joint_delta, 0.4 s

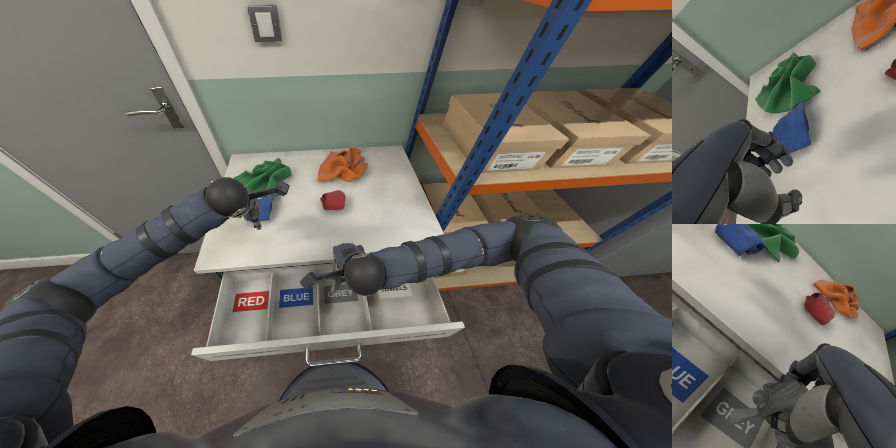R joints 62 32 -99 128 -160 89 -86, 398 -47 840, 0 0 -100, 99 11 0, 13, tips 15 31 125, 21 59 126, 4 58 126, -13 53 122, -27 54 109. L joints 51 41 -59 114 28 -93 71, 543 181 913, 0 0 -100, -97 -26 0, 28, tips 15 -26 125, 21 -68 125, 4 -68 125, -13 -68 122, -27 -70 109. Torso joints 701. Base. Head -5 52. Camera 125 -6 1406, 61 -5 -79, -9 -100 0

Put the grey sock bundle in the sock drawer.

R504485427460461456551487t500503499i500499500m500499500r500499500l500500500 L500500500500500501500499t500500499m500500500r500500500l500500500 B500500500 E500500
